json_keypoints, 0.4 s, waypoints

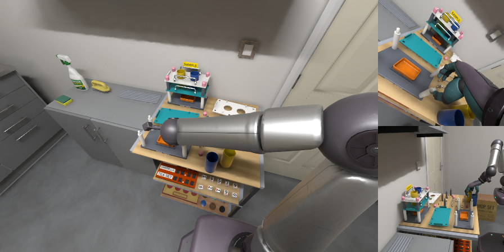R 390 312 999, 9 -1 -100, 99 7 9, 38, tips 15 21 124, 24 73 125, 6 73 125, -10 40 63, -21 39 59. Base. Camera 16 177 1517, 64 19 -75, 28 -96 0
{"arm": {"points": [379.0, 314.0, 1118.1, 361.2, 310.3, 996.1, 418.5, 314.3, 1001.2], "thumb": [15.0, 20.6, 124.1], "index": [24.2, 73.1, 125.0], "middle": [6.1, 73.3, 125.2], "ring": [-9.8, 40.4, 63.3], "little": [-21.0, 38.9, 58.9]}, "base": [0.0, 0.0, 0.000]}

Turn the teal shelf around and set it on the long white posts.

{"arm": {"points": [391.8, 315.8, 1139.6, 399.8, 318.6, 1016.6, 449.0, 342.2, 1033.6], "thumb": [14.9, 21.0, 124.1], "index": [24.0, 73.2, 125.0], "middle": [6.6, 73.7, 125.3], "ring": [-9.8, 40.4, 65.9], "little": [-20.9, 39.0, 59.7]}, "base": [-0.1, 0.1, 0.000]}
